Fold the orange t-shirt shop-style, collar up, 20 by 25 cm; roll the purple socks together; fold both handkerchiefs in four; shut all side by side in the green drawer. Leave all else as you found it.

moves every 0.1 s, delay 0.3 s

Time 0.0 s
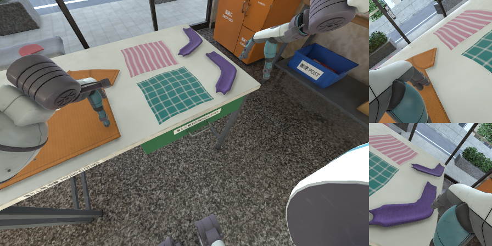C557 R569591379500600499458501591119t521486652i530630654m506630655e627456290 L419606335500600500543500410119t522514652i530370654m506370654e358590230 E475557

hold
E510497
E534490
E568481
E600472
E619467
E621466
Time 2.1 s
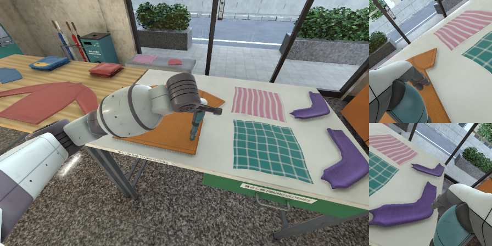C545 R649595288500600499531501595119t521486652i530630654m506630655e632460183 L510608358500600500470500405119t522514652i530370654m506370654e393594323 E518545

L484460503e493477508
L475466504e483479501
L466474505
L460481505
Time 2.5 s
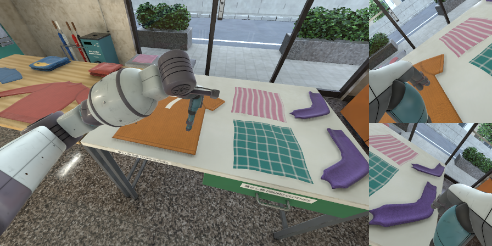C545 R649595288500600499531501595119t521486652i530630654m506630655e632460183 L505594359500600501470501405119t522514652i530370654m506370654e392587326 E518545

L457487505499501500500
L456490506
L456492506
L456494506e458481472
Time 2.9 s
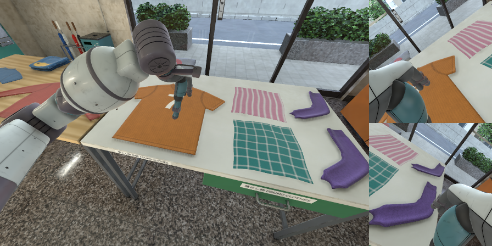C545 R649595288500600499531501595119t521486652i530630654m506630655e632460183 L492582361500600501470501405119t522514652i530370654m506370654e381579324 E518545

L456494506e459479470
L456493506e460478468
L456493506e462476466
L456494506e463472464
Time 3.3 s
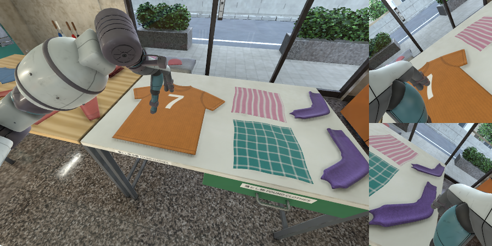C545 R649595288500600499531501595119t521486652i530630654m506630655e632460183 L473578363500600500469500405119t522514652i530370654m506370654e363572313 E518545

L456494506
L455494506
L455494505
L456494505
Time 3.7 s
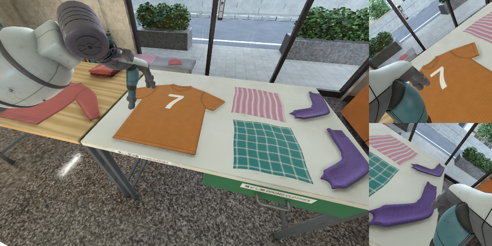C545 R649595288500600499531501595119t521486652i530630654m506630655e632460183 L454575365500600500469500405119t522514652i530370654m506370654e347562298 E518545

L456494506
L459494506
L464494505
L471495503e494467475
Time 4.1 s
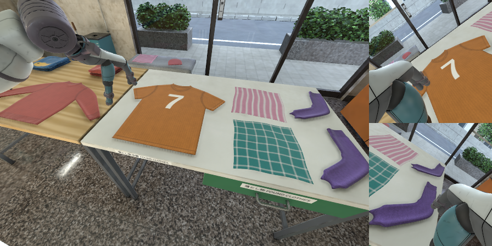C545 R649595288500600499531501595119t521486652i530630654m506630655e632460183 L435573368500600500468500405119t522514652i530370654m506370654e333545281 E518545

L478497503e496477481
L488499502e498489490
L496500501500499500500e499498497
hold
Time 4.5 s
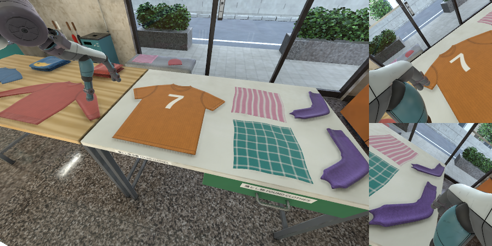C545 R649595288500600499531501595119t521486652i530630654m506630655e632460183 L420570370500600500468500405119t522514652i530370654m506370654e328526267 E518545

hold
hold
B501503501
B503507501
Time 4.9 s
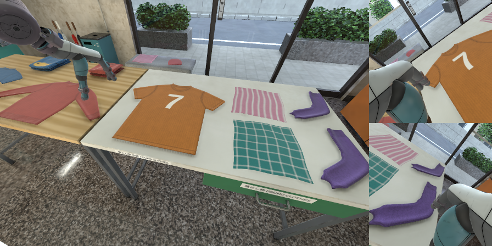C545 R649595288500600499531501595119t521486652i530630654m506630655e632460183 L417570370500600500469500405119t522514652i530370654m506370654e327524264 E518545

B505513502
B506518504
B508522505
B509526505
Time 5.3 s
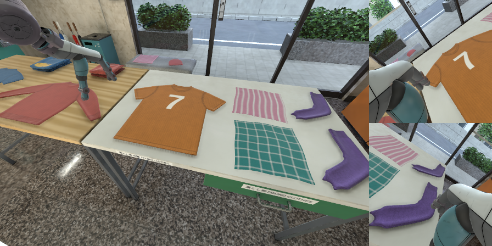C545 R649595288500600499531501595119t521486652i530630654m506630655e632460183 L417569370500600500469500405119t522514652i530370654m506370654e327524264 E518545

B511530506
B512533507
B512535507
B512537507
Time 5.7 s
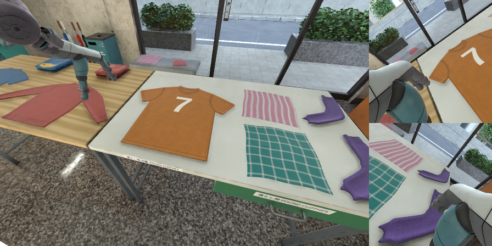C545 R649595288500600499531501595119t521486652i530630654m506630655e633460182 L417570370500600500469500405119t522514652i530370654m506370654e329524263 E518545

B513537508
B513537508
B513536508
B513535507
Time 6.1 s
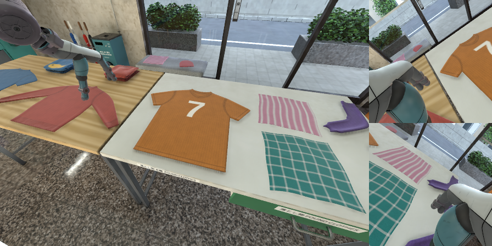C545 R649595288500600499531501595119t521486652i530630654m506630655e633460182 L417570370500600500469500405119t522514652i530370654m506370654e329524263 E518545

B512532506
B510529506
B509525505
B507521505
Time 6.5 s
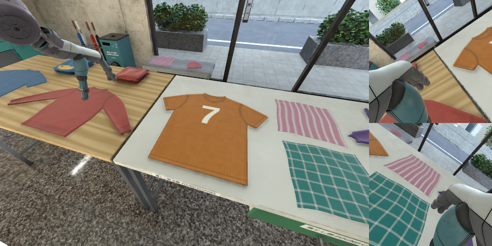C545 R649595288500600499531501595119t521486652i530630654m506630655e633460182 L417570370500600500469500405119t522514652i530370654m506370654e329524263 E518545

B506517503
B504512503
B502506501
hold
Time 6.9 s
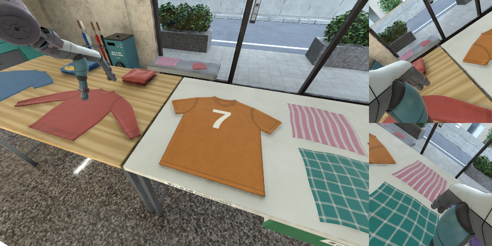C545 R649595288500600499531501595119t521486652i530630654m506630655e633460182 L417570370500600500469500405119t522514652i530370654m506370654e329524264 E518545

hold
hold
hold
hold
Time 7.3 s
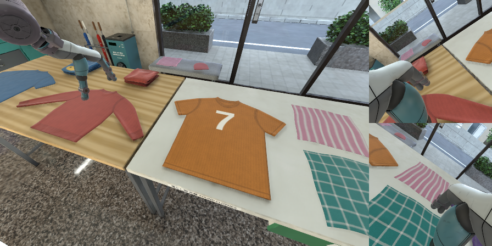C545 R649595288500600499531501595119t521486652i530630654m506630655e632460183 L417570370500600500469500405119t522514652i530370654m506370654e328524264 E518545

hold
hold
hold
E493501
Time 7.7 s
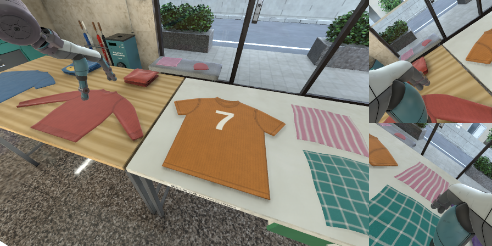C545 R649595288500600499531501595119t521486652i530630654m506630655e632460183 L417570370500600500469500405119t522514652i530370654m506370654e328524264 E518545

E472505
E446509
E431512
E437511
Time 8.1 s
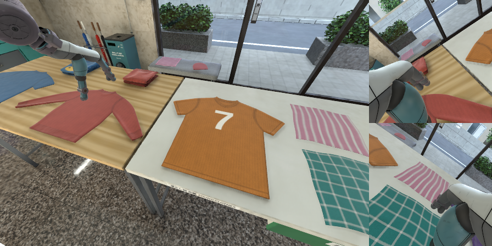C545 R648595290500600499530501596119t521486652i530630654m506630655e632460185 L415570369500600500471500404119t522514652i530370654m506370654e327524262 E517545

hold
hold
hold
hold
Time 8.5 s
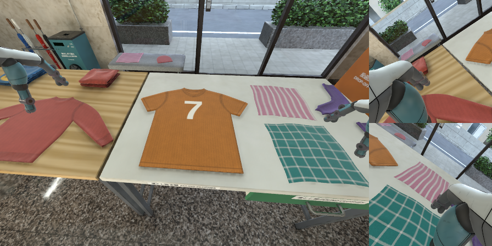C548 R628594327500600499504501600119t521486652i530630654m506630655e639459222 L382569344500600500496500400119t522514652i530370654m506370654e324523218 E502548

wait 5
R501500499
R502500499
R502499498501501500500
R503499498e508508489
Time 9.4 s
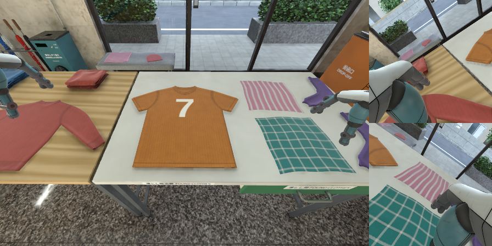C548 R624594332500600499500501600119t521486652i530630654m506630655e640459228 L377569339500600500500500400119t522514652i530370654m506370654e325523211 E500548

R503500497501501501500e508508489
R503500496501501501500e508508489
R503500496501501501500e509509487
R503501496501501501500e510511486
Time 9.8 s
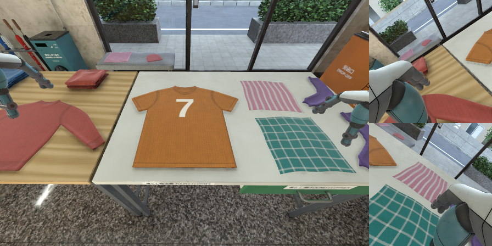C548 R625594332500600500501500600119t521486652i530630654m506630655e641460225 L377568339500600500500500400119t522514652i530370654m506370654e325523211 E500548

R503501495501501501500e511513485
R503502495500501501500e512515484
R502503495500501502500e513517484
R500503495501501502500e513518484
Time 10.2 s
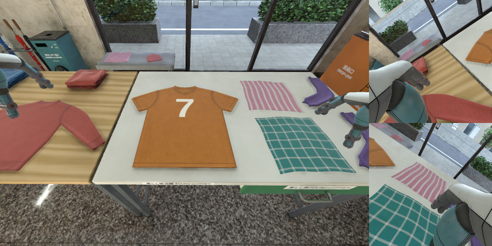C548 R626594330498600502503498600119t521486652i530630654m506630655e645464219 L377569339500600500500500400119t522514652i530370654m506370654e325523211 E500548

R498503495501501502500e513520483
R496504495500500502500e514523484
R495505495500499503500e514525485
R493505496501499503500e514527484
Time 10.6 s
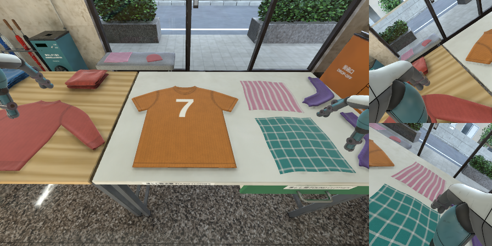C548 R627595328496600503504497600119t521486652i530630654m506630655e651471212 L377569339500600500500500400119t522514652i530370654m506370654e325523211 E500548

R490507497500499503500e514529487
R487507498500498503500e513530490
R484507499500496504500e513531491
R481507499500495504500e513533493
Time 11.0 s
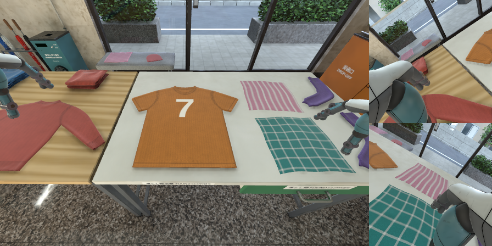C548 R624597326491600504504497600119t521486652i530630654m506630655e657482206 L377569339500600500500500400119t522514652i530370654m506370654e325523211 E500548

R478505500499495504500e512535497
R476505501499494504500e511535499
R473505502500493504500e510535502
R470503502500492504500e509536505
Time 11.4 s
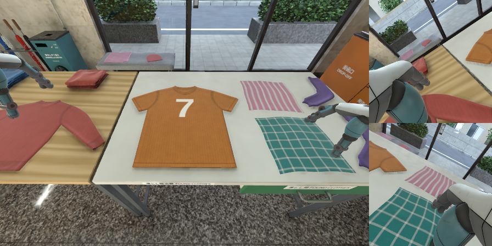C548 R616600325486599503498497600119t521486652i530630654m506630655e662496202 L377569339500600500500500400119t522514652i530370654m506370654e325523211 E500548

R467501502500491503500e509536506
R465500503500490503500e507535512
R464499503500489503500e506533514
R462498503500488503500e505532517
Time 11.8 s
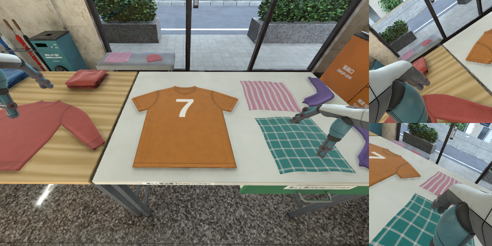C548 R604602326480598500487497599119t521486652i530630654m506630655e667511202 L377569339500600500500500400119t522514652i530370654m506370654e325523211 E500548

R461495503501487503500e504530518
R460493502501487502500e502527523
R460492500501486502500e501524525
R460490499502485501500
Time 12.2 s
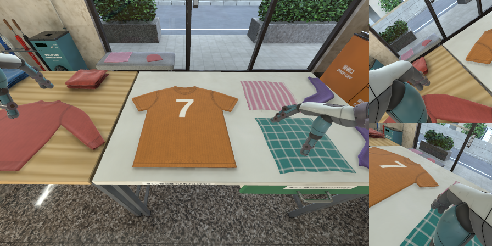C548 R588601327476597497471496596119t521486652i530630654m506630655e669525208 L377568339500600500500500400119t522514652i530370654m506370654e325523211 E500548

R460490498502485501500
R461488498502484500500e497518529 Le501500500
R462488496502484500500e497513530
R461486495503483499500e495512533
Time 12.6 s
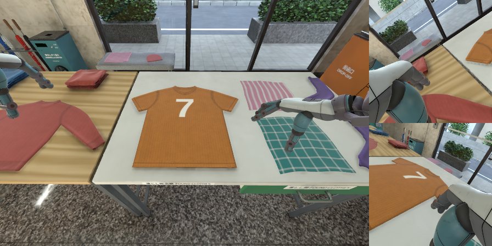C548 R571597327476597494451493587119t521486652i530630654m506630655e670536218 L377569339500600500500500400119t522514652i530370654m506370654e325523211 E500548

R462487493503483499500e494510533
R467487493503484499500e493505531
R470486492503484498500e493503530
R472487491503485497500e492501530
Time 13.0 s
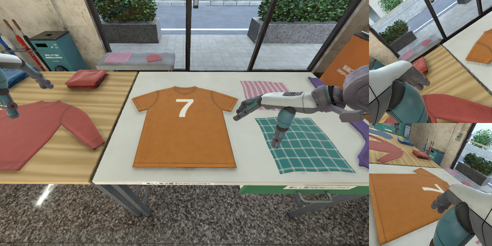C548 R555592325478597492432491573119t521486652i530630654m506630655e668543231 L377569339500600500500500400119t522514652i530370654m506370654e325523211 E500548

R474488490503486497500e492499528
R476488490503486497500e491497527
R478489491503486497500e490496527
R480490491502487497500e491494525
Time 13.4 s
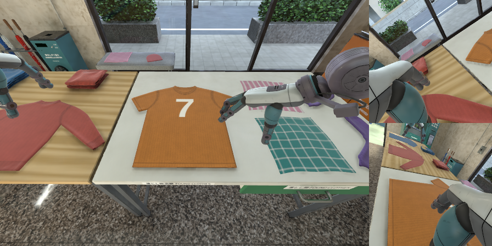C548 R542586321484598493417491555119t521486652i530630654m506630655e665544244 L377568339500600500500500400119t522514652i530370654m506370654e325523211 E500548

R482491490502488497500e491494523
R485490491503489497500e493493519
R487493491503489497500e492492518
R488493491502490497500e491493518
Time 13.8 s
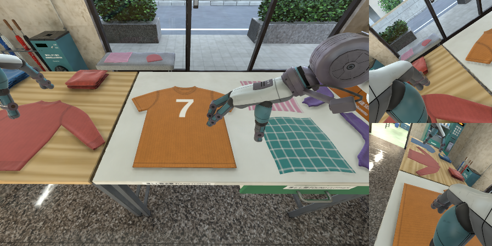C548 R533582317490599494407493536119t521486652i530630654m506630655e661543256 L377569339500600500500500400119t522514652i530370654m506370654e325523211 E500548

R489493492501492497500e494493515
R491495494501493498500e495493512
R493495495502493498500e494493511
R495496495502494498500e496495508
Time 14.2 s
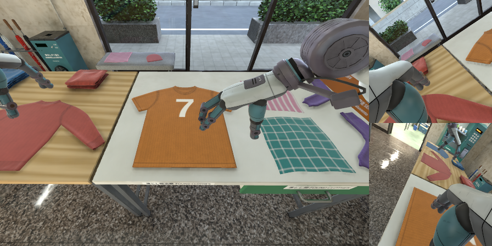C548 R528579313496600497402496521119t521486652i530630654m506630655e658539264 L377569339500600500500500400119t522514652i530370654m506370654e325523211 E500548

R495497496501495498500e496494508
R497498497500497499500
R498498498500498499500
hold
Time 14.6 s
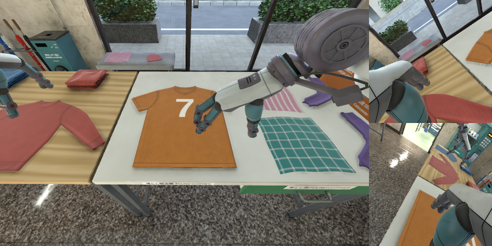C548 R525577311499600500401499512119t521486652i530630654m506630655e656537268 L377569339500600500500500400119t522514652i530370654m506370654e325523211 E500548

hold
hold
R499502500t500503501i500497501m500497500 L509501505500503500500t500497501i500503501m500503500
R499504500500499500500t500506501i500493501m500493500 L520502510500506500500t500494501i500507501m500507500
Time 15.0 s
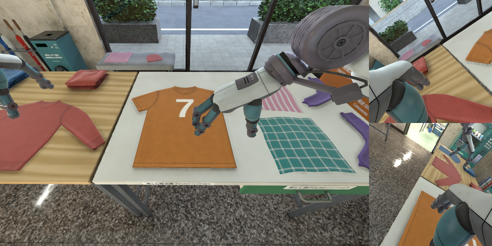C548 R524576310500600500400500509119t521486652i530630654m506630655e655536270 L377569339500600500500500400119t522514652i530370654m506370654e325523211 E500548

R499506500t500510501i500490501m500490500 L529505515500509500500t500490501i500510501m500510500
R500508501t500511501i500490500m500489500 L534505518500511500500t500489500i500510500m500511500
R500508500t500511500i500491500m500489500 L538505520500512500500t500489500i500509500m500511500
R500508500500499500500t500510500i500490500m500489500 L540505521500513500500t500490500i500510500m500511500
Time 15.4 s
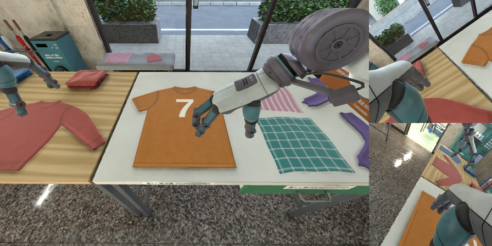C548 R524577311500600500400500508113t522491653i530624655m506626654e654536271 L383569342500600500494500400113t522509653i530376655m506375654e325528215 E500548

R500508500t500510500i500490500m500489500 L542505521500513500500t500490500i500510500m500511500
R500509501t500510500i500490500m500489500 L542505522500513500500t500489500i500511500m500511500
R500508500t500511500i500490500m500489500 L541505521500513500500t500488500i500510500m500511500
R500508500500499500500t500510500i500489500m500489500 L541505521500513500500t500489500i500511500m500511500
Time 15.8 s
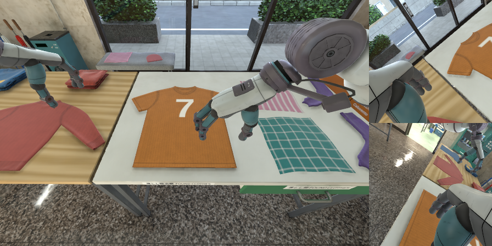C548 R524581310500600500400500507086t522504653i530611655m506612654e655537271 L399572350500600500476500403086t522496653i530389655m506389654e327550235 E500548

R499508500t500509500i500490500m500495500 L540505521501513500500t500490500i500510500m500505500
R499508500t500507500i500496500m500495500 L541505520501513500500t500498500i500505500m500505500
R500508500501499501500t500502500i500497500m500496500 L541505520500512500500t500498500i500503500m500504500
R500508500t500502500 L541505521500512500500t500502500i500502500m500501500
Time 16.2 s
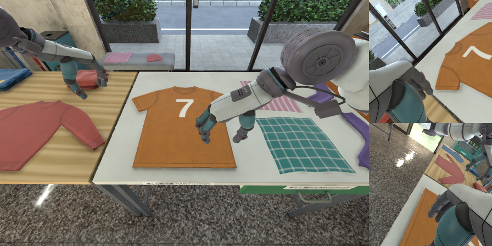C548 R524584310501600500400501506061t522517654i530598655m506598655e654539271 L417574360500600500458500409059t522482653i530402655m506402655e337566256 E500548

R500508500t500504499i500495499 L541505521500513500500t500494499i500506499m500501499e526510536
R499508500t500501500i500499500e499500501 L540505521501513500500t500499500i500500499m500501500
R499509500500499500500t500501500 L540505521501513500500t500499500i500500499m500501500
R500508500 L540505520500513499500t499500500i500497500
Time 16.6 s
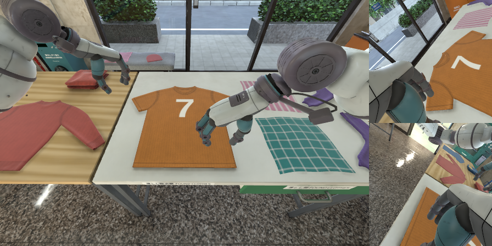C548 R524588310500600500400500506052t522521654i530594655m506593654e654541271 L434576369500600500442500419053t522480653i530407655m506405654e348574274 E500548

R500508500 L541505520500512499500
R500508500 L541505521501512500500i500499501
R500508500500499500500 L540506521501513500500
R500508500 L540505521501513500500
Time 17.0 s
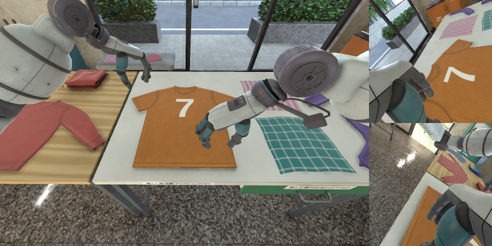C548 R524591310500600500400500505050t522523653i530593655m506593654e654541271 L452578378500600499427500432050t521478653i530408654m506406654e361576289 E500548

R499508500500499500500 L540505520500512500500
R499509500 L541505520501512500500
R500509500 L541506521501513500500
R500508500500499500500 L540505521501513499500
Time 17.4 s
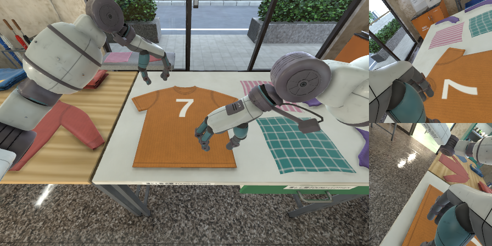C548 R523594310500600500400500504050t522523653i530593655m506593654e654543271 L469580387500600500415500447050t521477653i530407655m506406654e376578302 E500548

R500507500 L540506520500512499500
R499508500 L540507520501512500500e539491521
R499508500 L540508520501513500500e541489520
R500508500500499501500 L540508520501512500500
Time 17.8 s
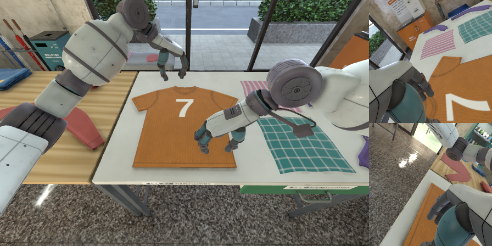C548 R523598310500600500400500502050t522523653i530593655m506593654e654544271 L486583396500600500407500464050t521477653i530407655m506406654e393577313 E500548

R500508500 L540511520501512500500
R500509500500499500500 L539514520501511500500
R500508500 L534522517501510500500
R499508500 L528528514501508500500
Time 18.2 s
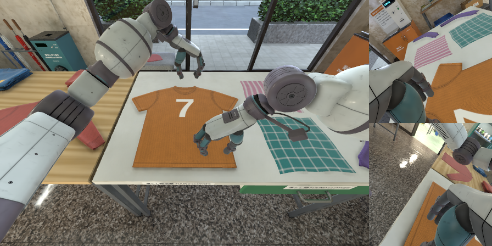C548 R523602311500600500400500501050t522523653i530593655m506593654e654546272 L504586405500600500402500482050t521477653i530407655m506406654e411573321 E500548

R499507500 L521532510501505500500
R499507500500499500500 L517531508501504500500
R500505500 L513527506
R500504500 L510519505500502500500
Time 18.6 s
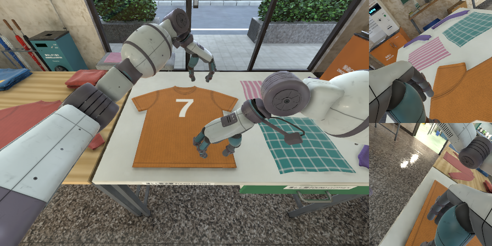C548 R523605310500600500400500501050t522523653i530593655m506593654e653548272 L517596412500600500400500496050t521477653i530407655m506406654e430571326 E500548

L505510502
hold
hold
hold
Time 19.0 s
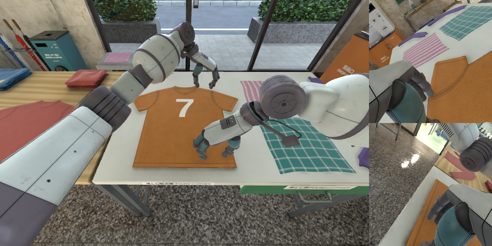C548 R523608310500600500400500500050t522523653i530593655m506593654e653549272 L523607414500600499400500500050t521477653i530407655m506406654e438573326 E500548

R500504500e501497500 L500504500
R500508500 L501508500
R500509500 L500510500
R500509500 L500510500
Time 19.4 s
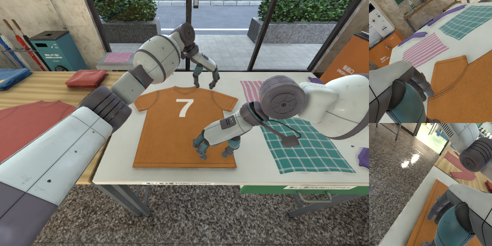C548 R523608310500600500400500500050t522523653i530593655m506593654e653549272 L523607414500600500400500500050t521477653i530407655m506406654e439573326 E500548

R500509500 L500510500
R500509500 L500509500
R500506500
hold
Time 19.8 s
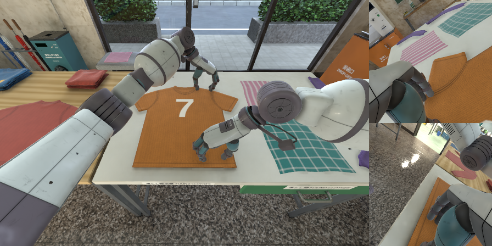C548 R523611310500600500400500500050t522523653i530593655m506593654e653549272 L523611414500600500400500500050t521477653i530407655m506406654e439575325 E500548

hold
L500500500
hold
R500501500 L500502500
R500502500 L500503500e497499500
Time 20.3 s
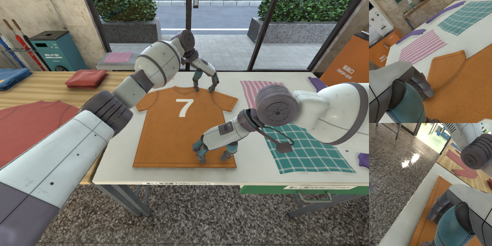C548 R523613310500600500400500500050t522523653i530593655m506593654e653550272 L523613414500600500400500500050t521477653i530407655m506406654e439576325 E500548

R500502500
hold
hold
R500502501 L500502500
R500503500 L500503500
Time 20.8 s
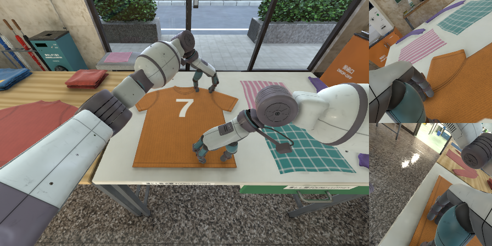C548 R523614310500600500400500500050t522523653i530593655m506593654e653551272 L523613414500600500400500500050t521477653i530407655m506406654e439575325 E500548

R500502500
R500501500
hold
Lm500501500
